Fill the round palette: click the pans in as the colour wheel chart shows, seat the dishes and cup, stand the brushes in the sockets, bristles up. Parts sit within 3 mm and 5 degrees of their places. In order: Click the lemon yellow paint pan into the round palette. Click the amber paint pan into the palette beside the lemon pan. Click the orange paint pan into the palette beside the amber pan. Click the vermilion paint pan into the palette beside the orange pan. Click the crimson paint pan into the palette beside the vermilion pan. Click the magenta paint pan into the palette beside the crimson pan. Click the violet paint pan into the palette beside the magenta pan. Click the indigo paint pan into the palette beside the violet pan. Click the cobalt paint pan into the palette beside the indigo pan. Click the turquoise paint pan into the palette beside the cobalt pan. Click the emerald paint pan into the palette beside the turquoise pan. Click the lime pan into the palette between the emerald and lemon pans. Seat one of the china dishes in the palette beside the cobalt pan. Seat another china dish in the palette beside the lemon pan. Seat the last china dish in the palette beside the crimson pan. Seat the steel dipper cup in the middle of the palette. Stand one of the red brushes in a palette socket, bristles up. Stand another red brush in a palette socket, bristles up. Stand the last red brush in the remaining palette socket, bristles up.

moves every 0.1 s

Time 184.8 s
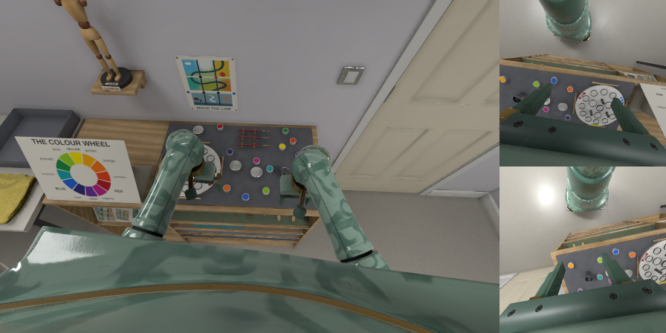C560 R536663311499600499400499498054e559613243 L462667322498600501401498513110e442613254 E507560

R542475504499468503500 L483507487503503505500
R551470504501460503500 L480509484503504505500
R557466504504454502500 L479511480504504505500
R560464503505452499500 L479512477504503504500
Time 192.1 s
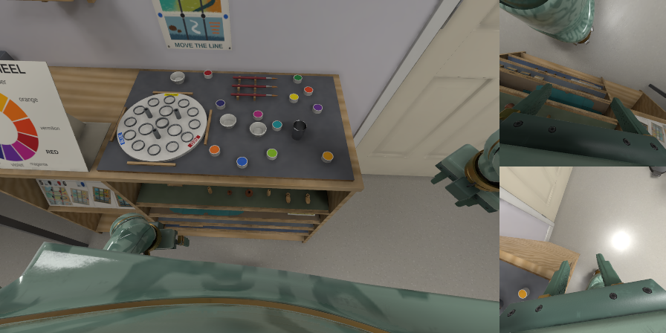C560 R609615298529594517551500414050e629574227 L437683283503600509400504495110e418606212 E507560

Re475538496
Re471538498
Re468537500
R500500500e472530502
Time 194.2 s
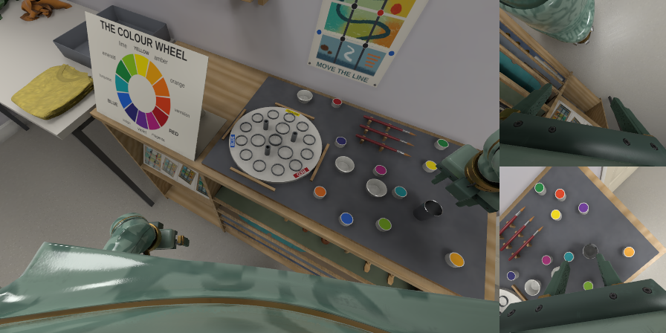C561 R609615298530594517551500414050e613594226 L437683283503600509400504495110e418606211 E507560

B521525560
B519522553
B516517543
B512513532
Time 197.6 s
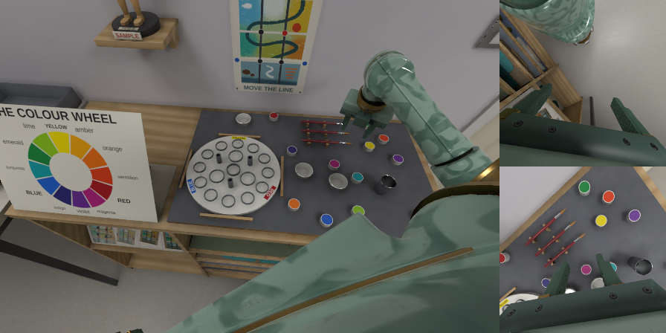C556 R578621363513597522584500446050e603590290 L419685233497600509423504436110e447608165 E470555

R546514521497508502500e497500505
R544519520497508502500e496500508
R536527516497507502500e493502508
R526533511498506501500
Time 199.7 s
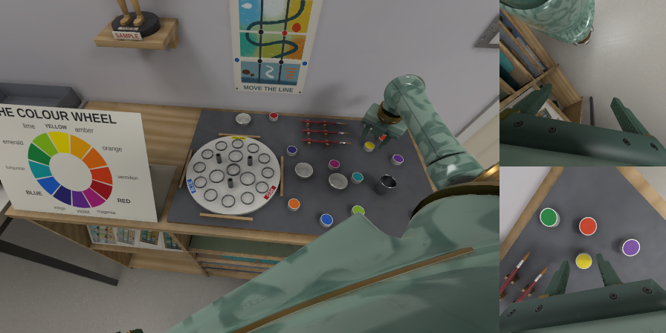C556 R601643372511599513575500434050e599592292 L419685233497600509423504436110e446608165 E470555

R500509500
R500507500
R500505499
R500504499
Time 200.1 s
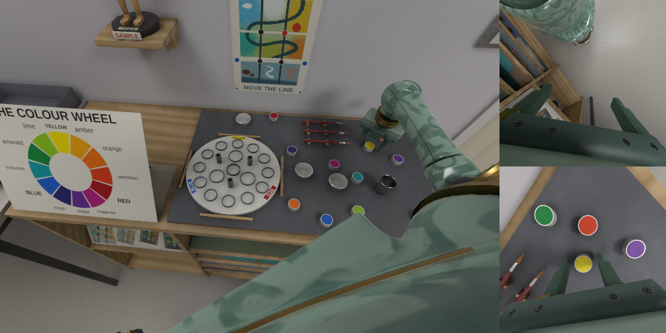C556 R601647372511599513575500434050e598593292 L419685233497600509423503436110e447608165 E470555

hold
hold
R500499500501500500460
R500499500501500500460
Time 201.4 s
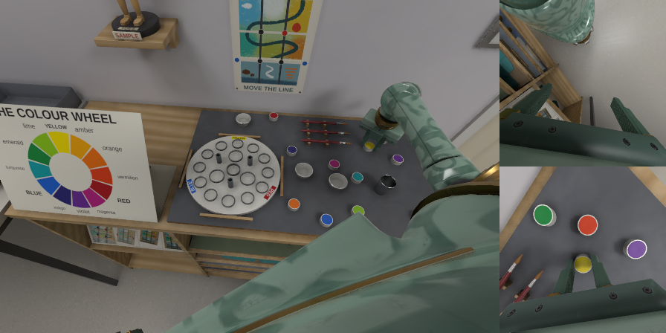C556 R601647372511598514575501434030e598593291 L419685233497600509423504436110e447608165 E470555

R493478500500496500500e502498501
R479474500500493500500e498500503
R463476500500489500500
R454481501499487500500
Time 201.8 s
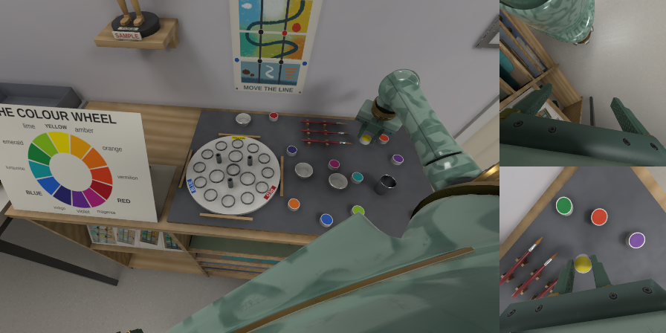C556 R591637372510598515582501443030e598593292 L419685233497600509423503436110e446608165 E470555

R450486501499486500500
R449490501500486501500e486504511
R448492500500486501500e482506512
R449493500500487501500e481505513
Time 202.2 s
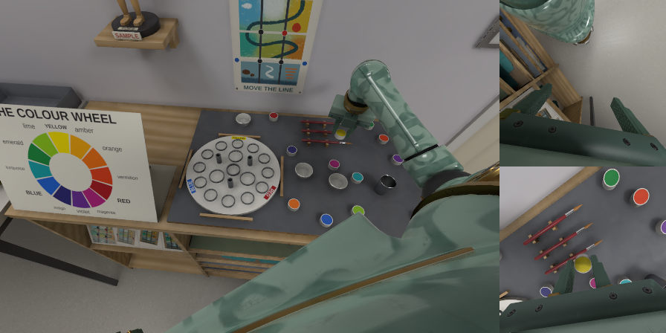C556 R569632372507598517592500462030e592594297 L419685233497600509423503436110e447608165 E470555

R448494501500487501500e479504514
R449496501500487500500e476504514
R449496500500486500500e474505514
R448497500500486501500e472505513
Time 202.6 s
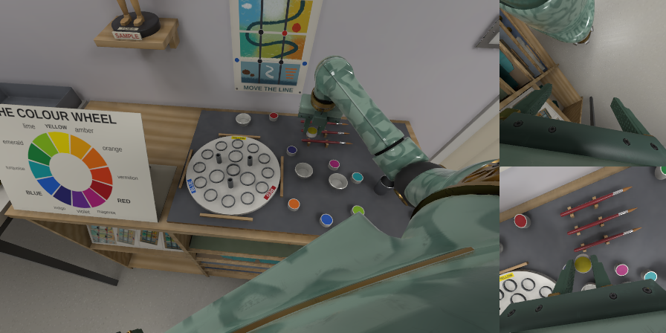C556 R546630372503598517598500482030e581596304 L419685233497600509423503436110e447608165 E470555

R449498500500487501500e470503512
R449498500500487500500e469502512
R448499500501486500500e468501511
R449500500501487501500e467501509
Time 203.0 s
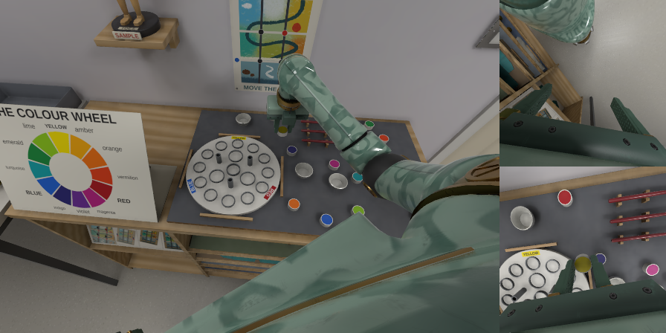C556 R523630372500598518600499502030e567597309 L419685233497600509423503436110e447608165 E470555

R449500500500487501500
R449502500500487501500
R450504500501487501500
R454509500501487501500
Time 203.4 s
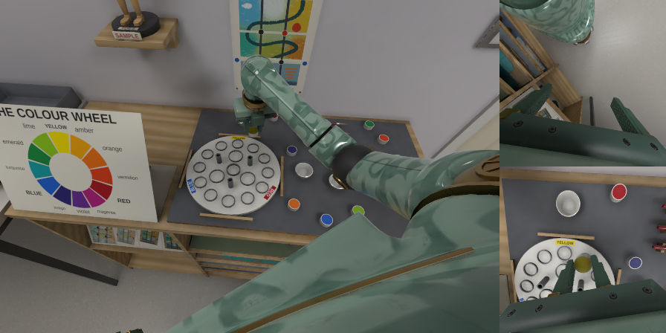C556 R501631373496598517597500523030e552595313 L419685233497600509423503436110e447608165 E470555

R462513500500489501500
R479515499500494501500
R494515499
R500512500
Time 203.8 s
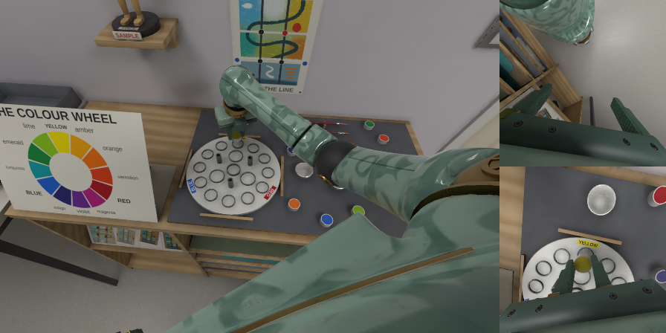C556 R490637373494598516595501533030e545594314 L419685233497600509423504436110e447608165 E470555

R501507500
hold
hold
R501500500
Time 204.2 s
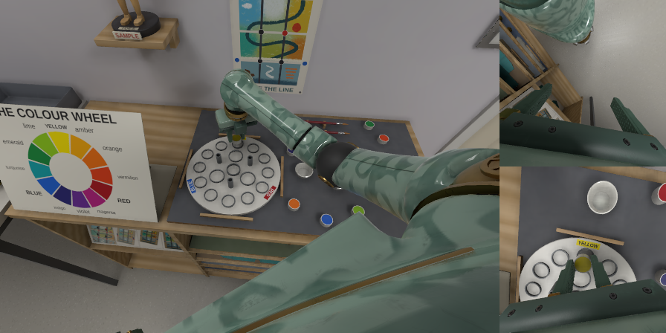C556 R490639373494598517595501533030e545595314 L419685233497600509423504436110e447608165 E470555

hold
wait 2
R501500502
R503502504
R503505503
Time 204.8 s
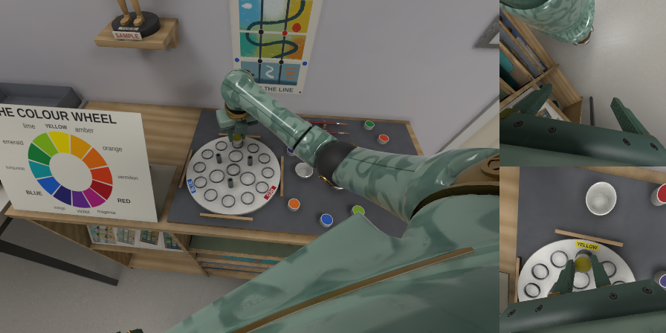C556 R491640374494598516595501532030e546594314 L419685233497600509423504436110e447608165 E470555

R501508501
R500508500
R500507499
R500508499
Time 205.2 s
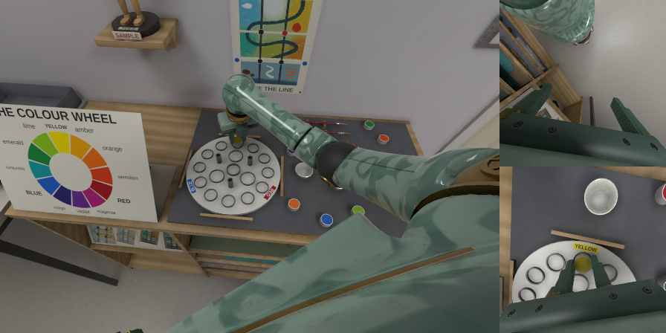C556 R491644374494598516595501532030e546595314 L419685233497600509423504436110e447608165 E470555

R500508500
R500509500
R500511500
R501511500
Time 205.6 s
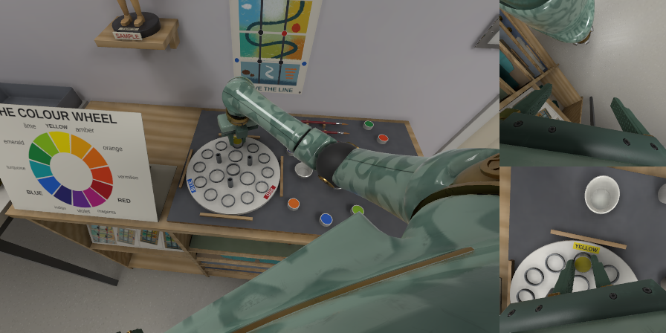C555 R491645375493598517595501533030e545595315 L419685234497600509423504436110e446608166 E470555

R501509500
R501503500
R501497500
R501496500
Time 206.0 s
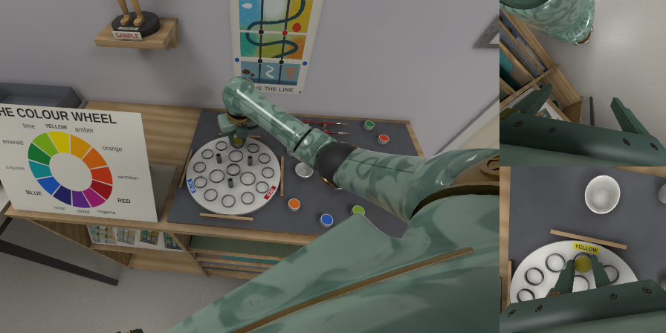C556 R491645374493598516595501533030e546595313 L419685233497600509423503436110e447608165 E470555

hold
R500496500501500500500
hold
hold
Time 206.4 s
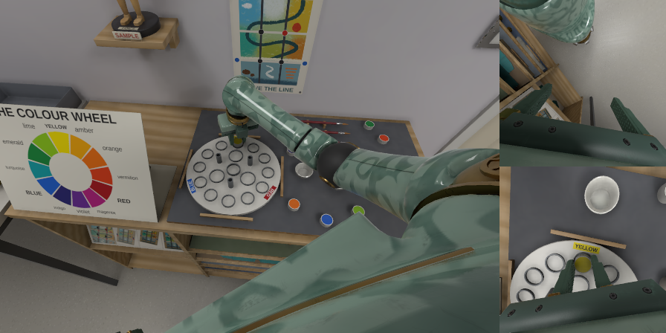C556 R491644374494598517595501533030e546595314 L419685233497600509423503436110e447608165 E470555

R500497500500500500512
hold
R500498500
hold
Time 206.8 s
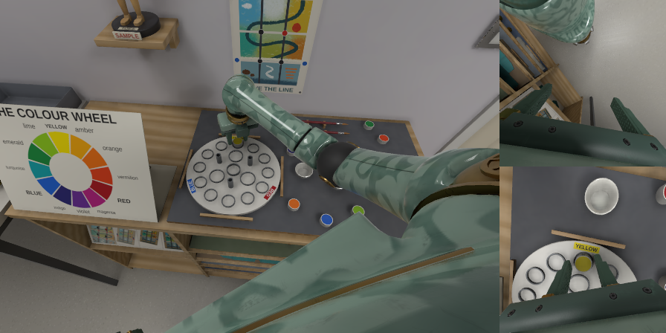C556 R491644374494598517595501533042e546595314 L419685233497600509423504436110e447608165 E470555

hold
hold
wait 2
R504489498
R511480495500501499500e507503497
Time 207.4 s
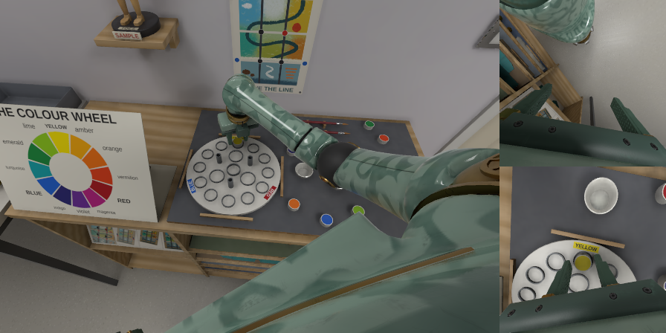C556 R491642374494598517595501533042e547595314 L419685233497600509423504436110e447608165 E470555

R526481487499502499500e519509492
R540487480498503499500
R547492477498504499500
R548494476497504499508
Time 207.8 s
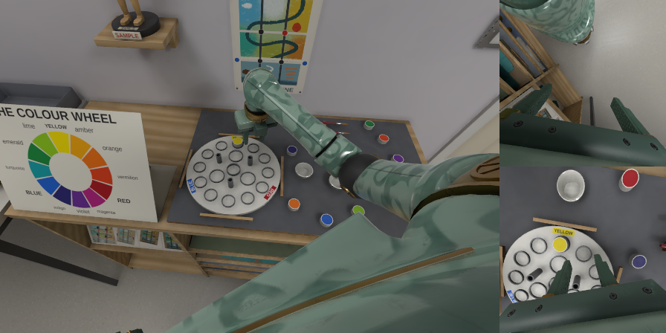C556 R506635366495599516596500528042e560599309 L419685233497600509423504436110e447608165 E470555

R548495475497504499500
R548496475497504499500e544501480
R549497475497503499500e544497478
R548498475497503499500e545493478
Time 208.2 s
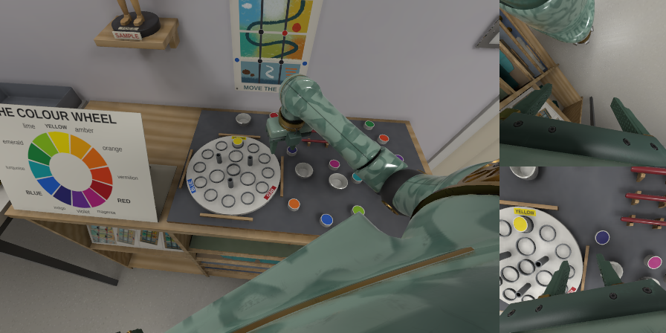C556 R528633355497599513597500523050e580600300 L419685233497600509423504436110e447608165 E470555

R548499475497504499500e545490477
R549499475497504499500e543488473
R549498475497504499500e540486469
R549499474497504499500e536486466
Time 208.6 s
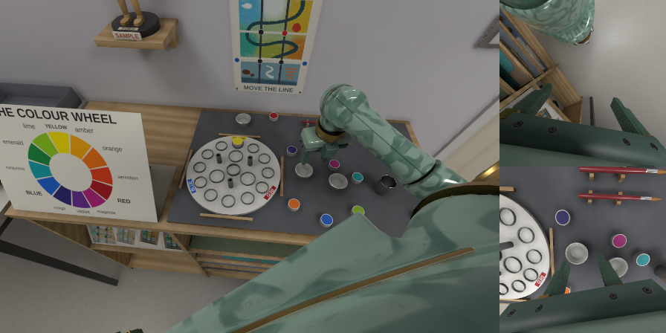C556 R548633344498599510598500518050e599595287 L419685233497600509423504436110e446608165 E470555

R549499474497504499500e531488463
R549499475498504499500e525489460
R548500475498504499500e518491458
R549500475497504499500e512493457
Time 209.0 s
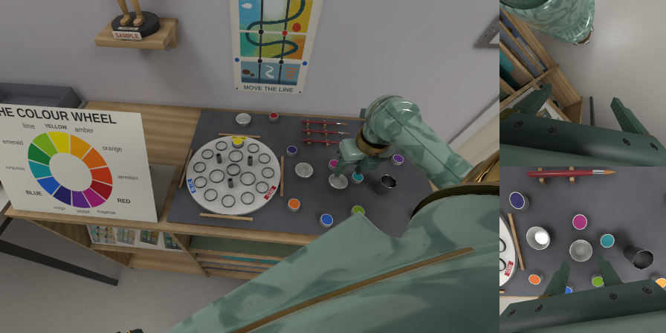C556 R570632333498600507599501512050e610591269 L419685233497600509423504436110e447608165 E470555

R548500475497503499500e508494458
R549501474498503499500e504494459
R548501475498504498500e501494461
R549501474497504498500e499494465
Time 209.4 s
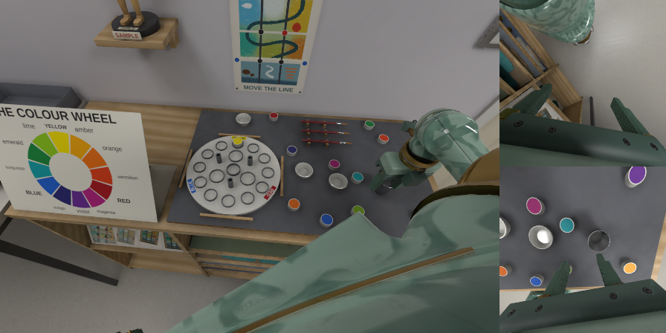C556 R591633322499600504600501507050e611588251 L419685233497600509423504436110e446608165 E470555

R549502474497504499500e497495469
R548503475498504500500e495496472
R544506477498504499500e493499477
R539509479498503499500e492502484
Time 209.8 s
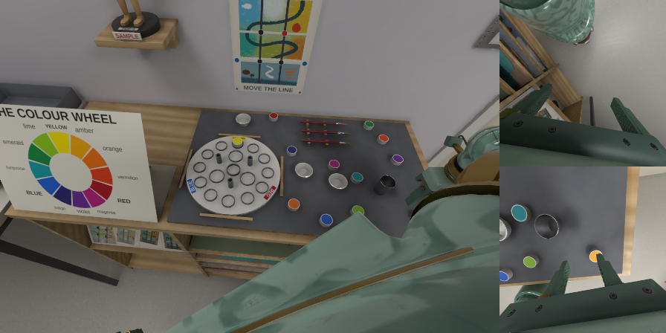C556 R611634312499600501600501501050e609587239 L419685233497600509423504436110e446608165 E470555

R523514487
R508517495
R501513500
R500507500
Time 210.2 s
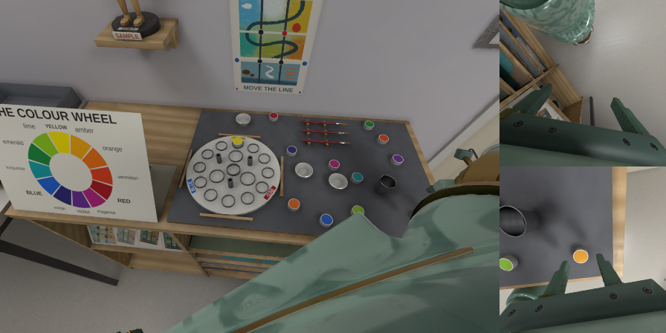C556 R617640308500600500600500500050e605590237 L419685233497600509423504436110e446608165 E470555

R500503500
hold
hold
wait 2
R498503500
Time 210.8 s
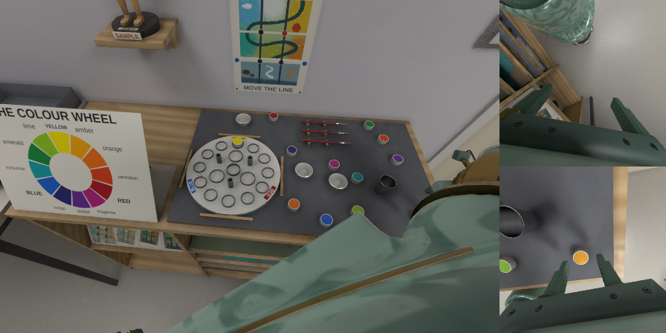C556 R617641309500600500600500500050e605591237 L419685233497600509423504436110e446608165 E470555

R496506500
R496509500
R498512499
R500511499
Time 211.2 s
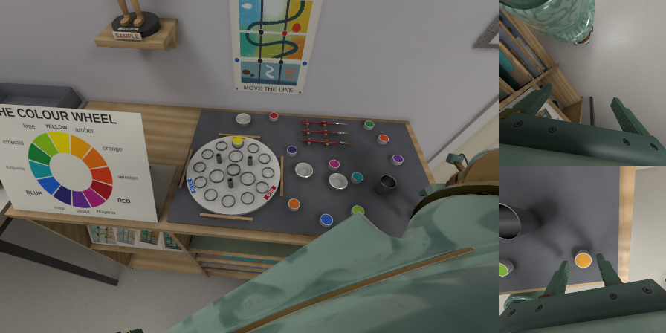C556 R616645308500600500600500500050e603593237 L419685233497600509423504436110e446608165 E470555

R500508500
R500505500
R500503500
R500502500
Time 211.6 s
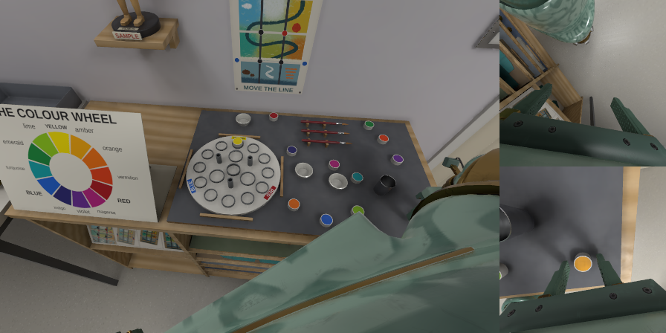C556 R616648308500600500600500500050e602594237 L419685233497600509423503436110e446608165 E470555

hold
hold
R500499500500500500460
R500499500500500500460
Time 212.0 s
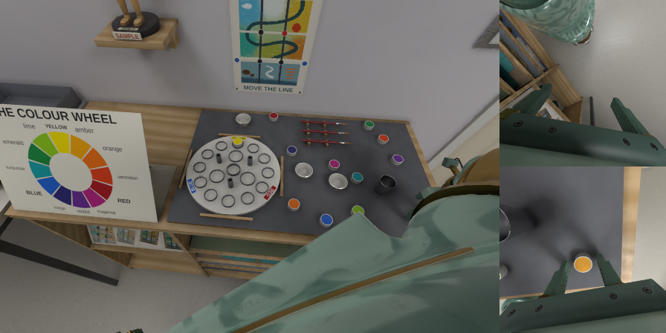C556 R616648309500600500600500500045e601594237 L419685233497600509423503436110e446608165 E470555

R500500500500500500460
R500500500500500500490e497503500
R500500500500500500490
R500500500500500500490
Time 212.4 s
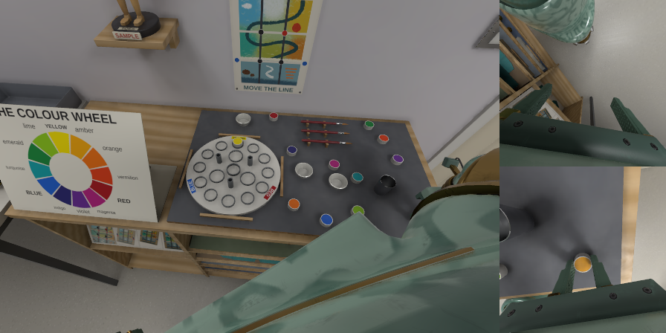C556 R616648309500600500600500500031e601595237 L419685233497600509423504436110e447608165 E470555

hold
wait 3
R498488501
R494475503
R482470510
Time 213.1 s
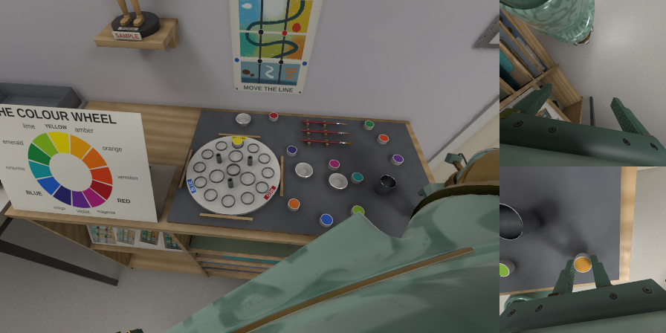C556 R615643309500600501600500500030e604592237 L419685233497600509423503436110e446608165 E470555

R468471517
R459476523499499500500e519489526
R455482525e517492533
R454486525500499501500e515492539
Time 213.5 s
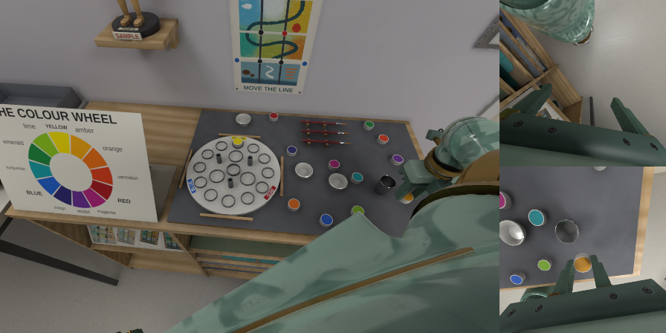C556 R598632318501600500600499501030e612587247 L419685233497600509423503436110e446608165 E470555

R453489526e512492543
R453491526500499501500e508492548
R452493526500498501500e503492552
R451494527e498493554
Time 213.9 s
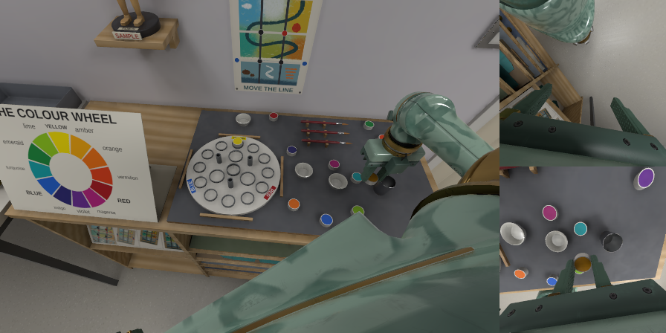C556 R577629329501600499600499503030e616583269 L419685233497600509423503436110e446608165 E470555

R451495527e492493555
R451496527501499501500e486495554
R451497527e478500550
R452498526500499502500e469507543
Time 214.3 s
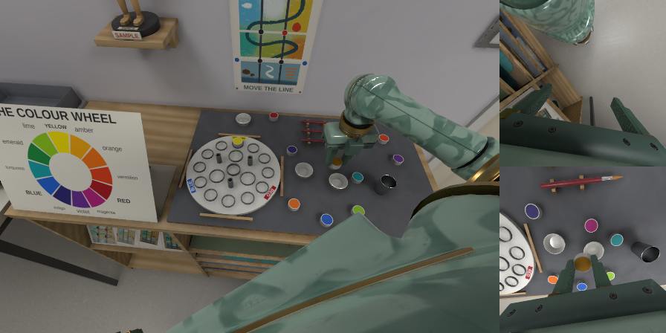C556 R556627341501600500600499504030e610580293 L419685233497600509423503436110e447608165 E470555

R452498526e462513537
R451499527501499501500e456517533
R451501527501498501500e452516529
R451502527e450514525
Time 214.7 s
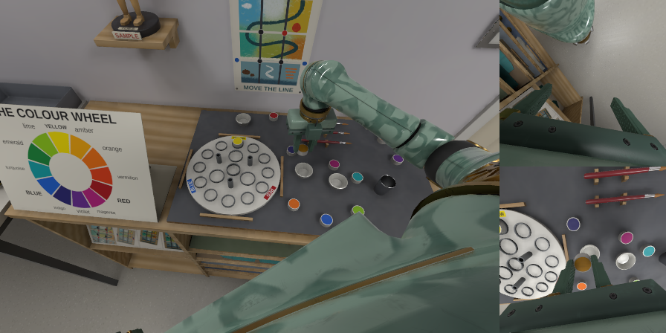C556 R536627352500600499600500505030e591586308 L419685233497600509423503436110e447608165 E470555

R451503526e448512522
R451505526502499500500e446510518
R452508526
R456514523501499501500
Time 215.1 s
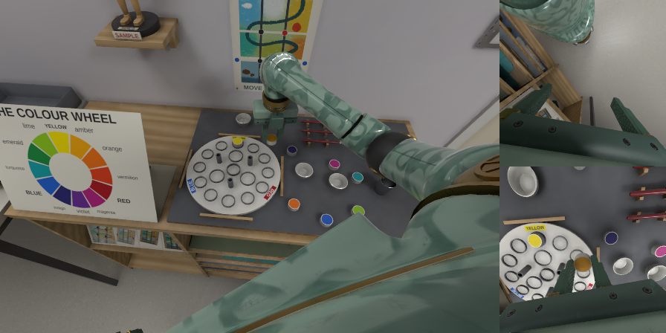C556 R515630364501600499600499506030e567590317 L419685233497600509423503436110e447608165 E470555

R462520519501499501500
R477521512
R492519504502499500500
R499513501
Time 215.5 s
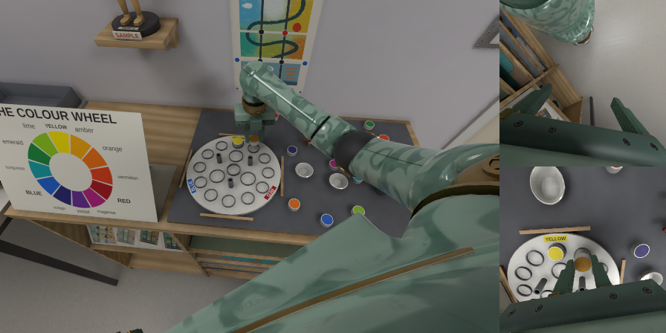C556 R505639369501600500600500507030e555591318 L419685233497600509423503436110e447608165 E470555

R500507500
R500503500
hold
hold
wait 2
